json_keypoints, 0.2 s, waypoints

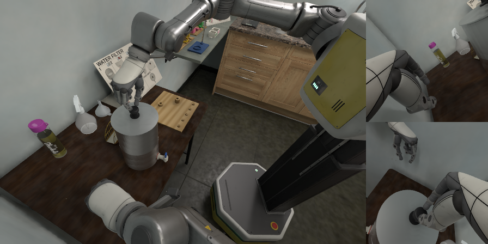R 759 10 323, 1 -1 -100, 58 82 0, 4, tips 16 36 134, 17 65 135, 7 47 80, -11 44 71. L 780 281 223, 32 -19 -93, -80 46 -38, 16, tips 15 -28 134, 16 -74 135, 7 -46 80, -11 -44 71. Base. Camera 624 433 710, -6 -68 -73, -100 0 9
{"right": {"points": [758.1, 10.7, 443.4, 751.9, 0.0, 323.4, 765.7, 19.6, 323.4], "thumb": [16.2, 36.2, 134.4], "index": [16.7, 65.3, 135.4], "middle": [7.1, 47.3, 79.6], "ring": [-10.8, 43.8, 71.4]}, "left": {"points": [741.4, 303.9, 334.6, 765.8, 289.6, 216.6, 794.9, 272.8, 230.2], "thumb": [14.8, -28.0, 134.3], "index": [16.4, -74.2, 135.2], "middle": [7.2, -46.4, 79.6], "ring": [-10.9, -43.6, 71.3]}, "base": [0.0, 0.0, 0.000]}

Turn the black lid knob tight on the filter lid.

{"right": {"points": [759.3, 10.5, 442.5, 755.5, -0.9, 322.5, 762.9, 21.4, 322.5], "thumb": [15.8, 36.3, 134.4], "index": [16.6, 65.4, 135.5], "middle": [7.1, 47.4, 79.5], "ring": [-10.8, 43.8, 71.5]}, "left": {"points": [741.8, 303.6, 334.4, 766.1, 289.4, 216.4, 795.3, 272.6, 230.0], "thumb": [14.5, -27.4, 134.5], "index": [16.2, -73.8, 135.2], "middle": [7.1, -46.6, 79.7], "ring": [-11.0, -43.0, 70.7]}}
